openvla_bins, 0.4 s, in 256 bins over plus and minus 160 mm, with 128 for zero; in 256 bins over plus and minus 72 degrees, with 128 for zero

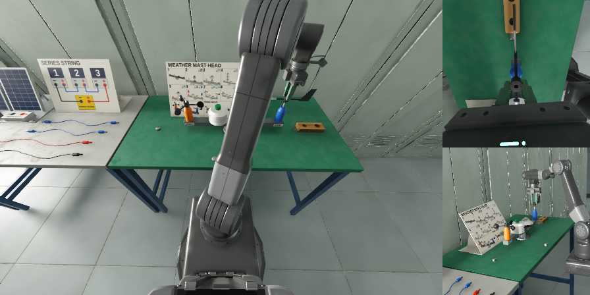R 308 -241 686, 0 65 76, 5 76 -65, 25. Base. Head 0 50. Camera 588, 0 -64 -77

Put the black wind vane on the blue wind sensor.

128 138 139 128 128 128 1 128 128 128 128 128
